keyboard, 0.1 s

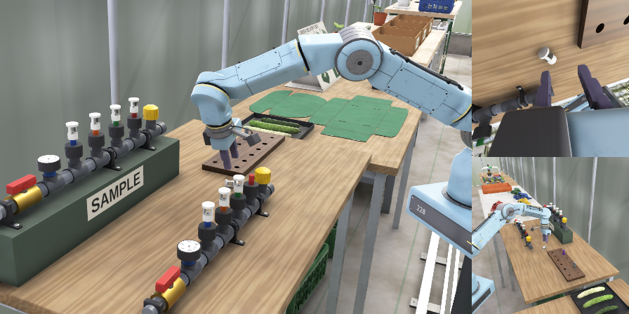R 6 500 1198, 23 96 17, 34 -24 91, 39. Base. Camera 571, 2 37 93, 100 -5 0

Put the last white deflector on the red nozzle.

> d1 f2 k4 q6 l2
